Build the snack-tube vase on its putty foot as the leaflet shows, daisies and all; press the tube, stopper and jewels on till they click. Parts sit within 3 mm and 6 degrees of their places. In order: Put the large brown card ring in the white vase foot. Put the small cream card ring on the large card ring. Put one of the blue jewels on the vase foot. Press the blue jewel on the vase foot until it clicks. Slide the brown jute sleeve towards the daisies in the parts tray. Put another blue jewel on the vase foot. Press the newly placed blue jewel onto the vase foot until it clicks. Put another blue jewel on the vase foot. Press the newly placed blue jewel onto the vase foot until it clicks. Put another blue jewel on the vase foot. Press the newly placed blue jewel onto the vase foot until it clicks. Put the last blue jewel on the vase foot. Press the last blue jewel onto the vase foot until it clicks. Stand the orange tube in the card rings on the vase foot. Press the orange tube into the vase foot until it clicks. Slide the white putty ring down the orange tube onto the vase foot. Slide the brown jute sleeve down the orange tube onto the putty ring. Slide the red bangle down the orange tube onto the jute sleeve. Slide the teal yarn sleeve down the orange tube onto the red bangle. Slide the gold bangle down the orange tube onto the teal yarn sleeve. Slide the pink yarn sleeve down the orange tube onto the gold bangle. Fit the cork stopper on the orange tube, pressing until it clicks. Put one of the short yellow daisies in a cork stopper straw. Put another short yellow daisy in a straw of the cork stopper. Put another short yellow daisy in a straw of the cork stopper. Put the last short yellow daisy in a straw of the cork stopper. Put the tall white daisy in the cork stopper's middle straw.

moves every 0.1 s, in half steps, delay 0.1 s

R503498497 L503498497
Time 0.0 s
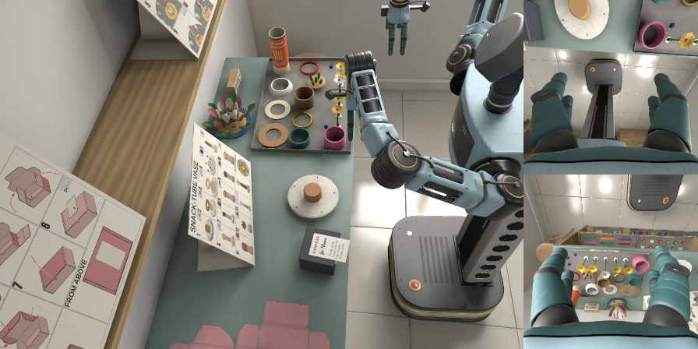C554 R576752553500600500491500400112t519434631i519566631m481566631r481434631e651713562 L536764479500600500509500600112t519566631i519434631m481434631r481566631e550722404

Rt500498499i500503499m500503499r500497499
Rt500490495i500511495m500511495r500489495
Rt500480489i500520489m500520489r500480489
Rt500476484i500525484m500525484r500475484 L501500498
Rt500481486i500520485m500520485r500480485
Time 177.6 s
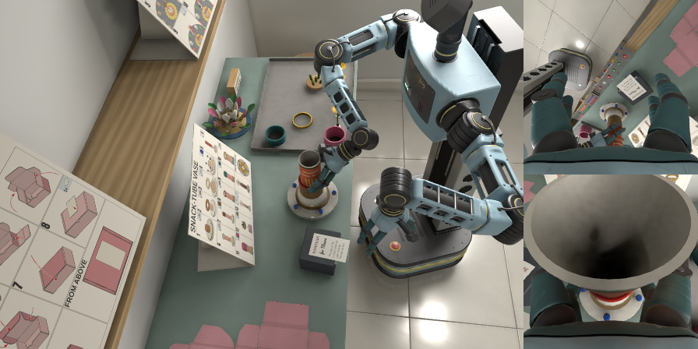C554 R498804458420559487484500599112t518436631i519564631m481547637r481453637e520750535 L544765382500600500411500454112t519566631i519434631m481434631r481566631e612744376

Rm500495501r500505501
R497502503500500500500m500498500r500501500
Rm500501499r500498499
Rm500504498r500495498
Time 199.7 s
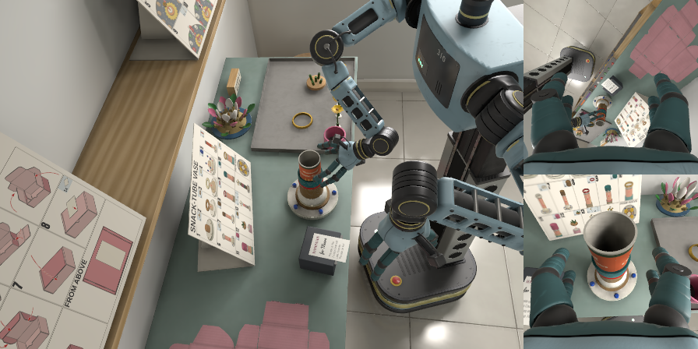C554 R510786456421560514518501598111t518436631i519564631m481563631r481437631e517708498 L538704342500600500411500454112t519566631i519434631m481434631r481566631e607682336

R528436529500508497500t500505500i500496500m500495500r500505500e491440489
R528466563500516494500e490452502
R534490592498524493500t500505500i500496500r500505500
R540512613498530493500t500504500i500496500m500496500r500504500
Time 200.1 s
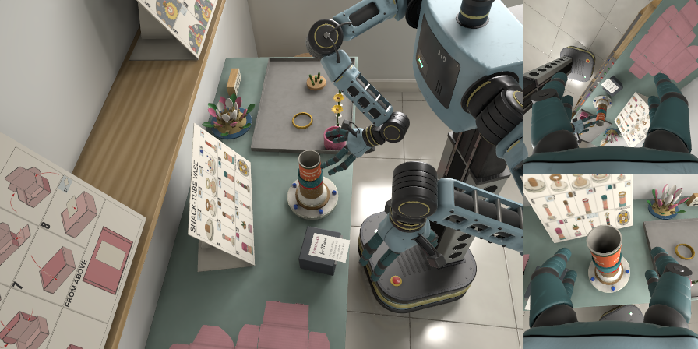C554 R517775461423561517523501597103t518441631i519560632m481559631r481441631e514696497 L538704342500600500411500454112t519566631i519434631m481434631r481566631e607682336

R544526621497532492500i500496500
R542536623499534492500t500503501i500496501m500495501r500505501
R541542624499534492500t500510501i500485502m500484502r500516502
R531544627500536494500t500502501i500497501m500496501r500504501
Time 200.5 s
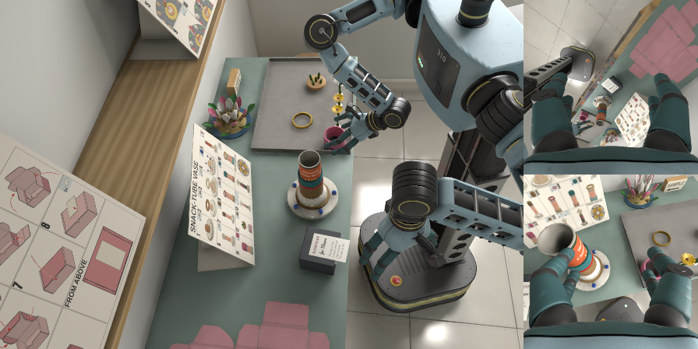C554 R523778479429565527537502593096t518444631i519557632m481556631r481444631e513699504 L538704342500600500411500454112t519566631i519434631m481434631r481566631e607682336

R521546626500536494500t500507500i500490501m500490501r500511501
R506548626501538496500t500495499i500506498m500508498r500492498
R492550627503538497500
R474550623503538500500t500494499e503506595
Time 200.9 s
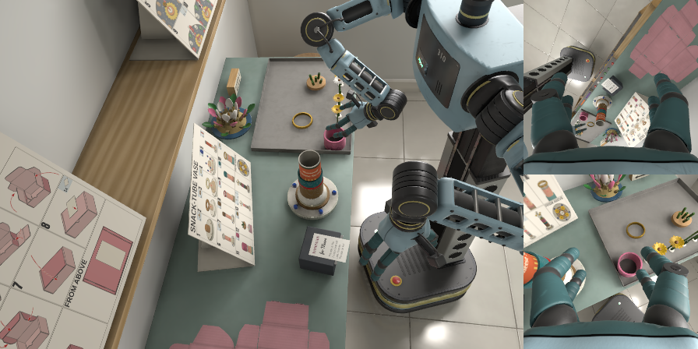C554 R526787502439567542557501582085t518449632i519550633m481549632r481451632e512704519 L538704342500600500411500454112t519566631i519434631m481434631r481566631e607682336

R460548618503538500500e511504604
R445546611503536500500e517502604
R433546606504534501500e524504602
R423546600505532504500e533516597
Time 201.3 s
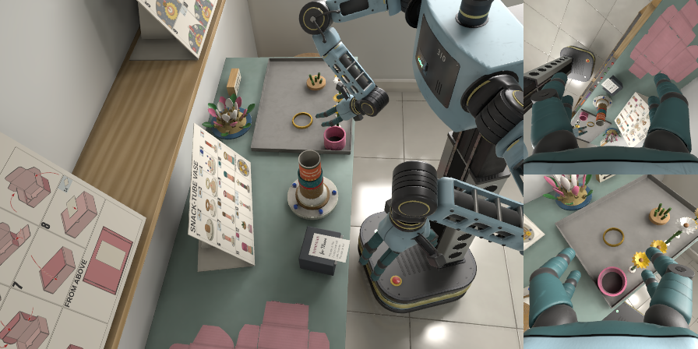C554 R520794519449566554572499569094t518445631i519555631m481555631r481445631e513705532 L538704342500600500411500454112t519566631i519434631m481434631r481566631e607682336

R417548595506532505500e541528590
R416554592506530505500e539536565
R418562590508528506500e530536533
R426576581508524506500
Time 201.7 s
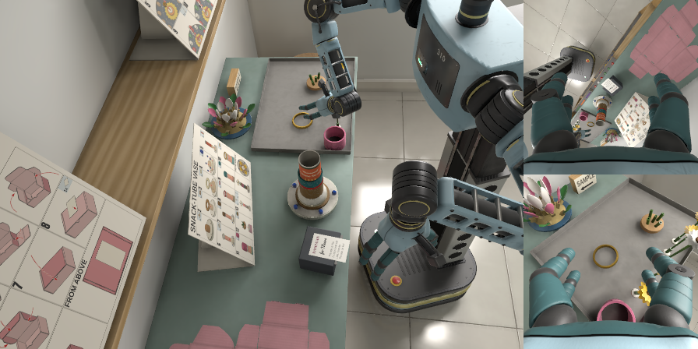C554 R507803536459563566584498554095t518444631i519555631m481555631r481445631e519709547 L538704342500600500411500454112t519566631i519434631m481434631r481566631e607682336

R434586568505520507500
R455586543502514504500
R475576523500508503500
R491552508
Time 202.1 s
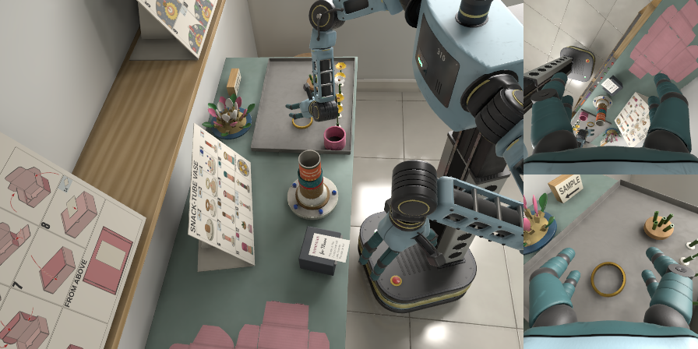C554 R496816548466559574591499542095t518444631i519555631m481556631r481445631e522717545 L538704342500600500411500454112t519566631i519434631m481434631r481566631e607682336

hold
hold
hold
hold
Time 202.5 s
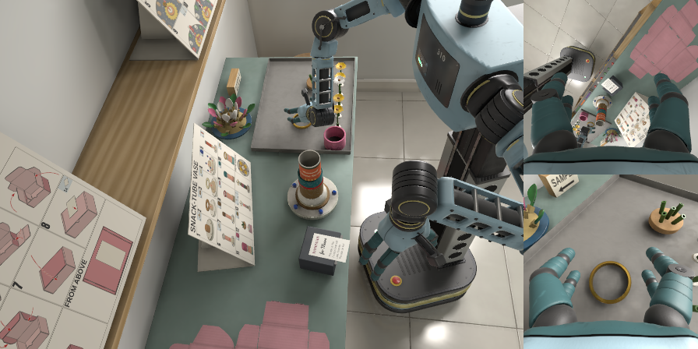C554 R494823549467559574591499541095t518444631i519555631m481556631r481445631e524722541 L538704342500600500411500454112t519566631i519434631m481434631r481566631e607682336

hold
hold
hold
R500500500
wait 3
R502526501
R500550503
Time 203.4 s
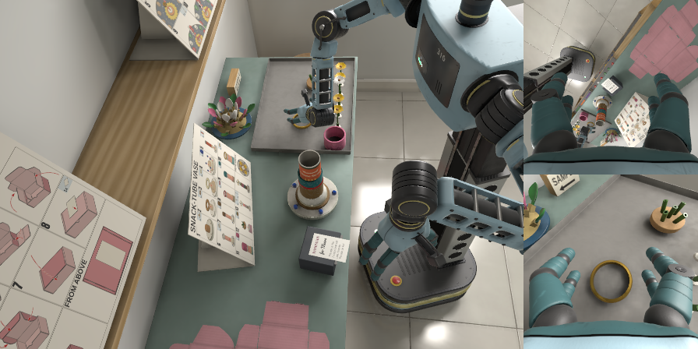C554 R494823549467559574591500541095t518444631i519555631m481556631r481445631e524722541 L538704342500600500411500454112t519566631i519434631m481434631r481566631e607682336

R502558504
R502548501
R503530500
hold
